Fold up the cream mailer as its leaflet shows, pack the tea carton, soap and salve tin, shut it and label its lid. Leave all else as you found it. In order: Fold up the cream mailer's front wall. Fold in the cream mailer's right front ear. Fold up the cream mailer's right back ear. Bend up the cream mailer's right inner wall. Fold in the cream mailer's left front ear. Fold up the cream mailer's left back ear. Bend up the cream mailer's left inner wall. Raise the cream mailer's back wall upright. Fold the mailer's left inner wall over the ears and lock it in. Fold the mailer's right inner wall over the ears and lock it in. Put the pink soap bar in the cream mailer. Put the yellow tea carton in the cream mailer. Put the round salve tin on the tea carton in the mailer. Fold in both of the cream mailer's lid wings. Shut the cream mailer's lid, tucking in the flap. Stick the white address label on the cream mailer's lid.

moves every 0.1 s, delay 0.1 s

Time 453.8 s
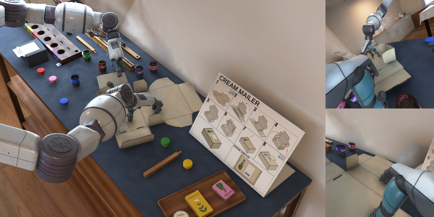C545 R477825564495598517587496549102t520495652i530618655m505617653e423740436 L445818626509597477467525591033t524480637i524406638m509446593e330746648

Lt499495498
hold
L505503494501500501500
L508497486510500504500e506484503
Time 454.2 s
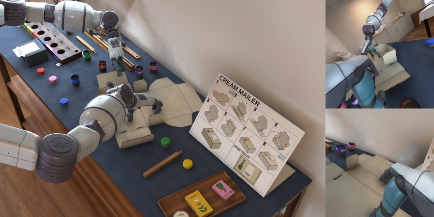C545 R477825564495598517587496549102t520495652i530618655m505617653e423740436 L446816625508597478467524591032t524479636i524406638m509446593e330745649

L511493476521501508500t499495499e515470503
L514493469528501510500e525463497
L514500467531501512500t498495500e534465487
L515505466531500512500e542469477
